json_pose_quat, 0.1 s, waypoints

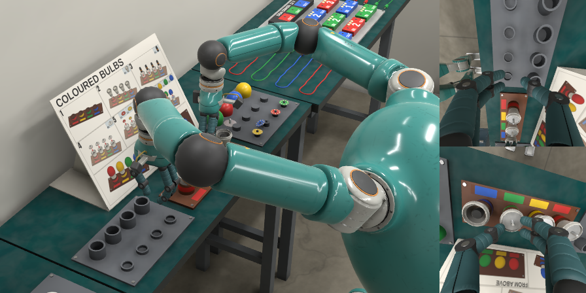R 540 -53 79, -3 7 -100, -24 97 7, 24, tips 0 -22 145, 12 21 147, -12 19 146. L 531 234 107, -1 0 -100, 100 -2 -1, 26, tips 0 22 146, 12 -21 147, -12 -21 146. Base. Camera -173 1337 1143, 36 -74 -57, -89 -45 2
{"right": {"position": [0.540, -0.053, 0.079], "rotation": [0.009, 0.124, -0.992, -0.036], "gripper": 0.024, "thumb": [0.000, -0.022, 0.145], "index": [0.012, 0.021, 0.147], "middle": [-0.012, 0.019, 0.146]}, "left": {"position": [0.531, 0.234, 0.107], "rotation": [0.004, -0.714, -0.701, 0.002], "gripper": 0.026, "thumb": [0.000, 0.022, 0.146], "index": [0.012, -0.021, 0.147], "middle": [-0.012, -0.021, 0.146]}, "base": [0.000, 0.000, 0.000]}

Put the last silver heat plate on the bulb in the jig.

{"right": {"position": [0.540, -0.054, 0.094], "gripper": 0.025, "index": [0.012, 0.022, 0.147], "middle": [-0.012, 0.020, 0.146]}, "left": {"rotation": [0.011, -0.714, -0.700, 0.003], "index": [0.012, -0.022, 0.147], "middle": [-0.012, -0.022, 0.147]}}
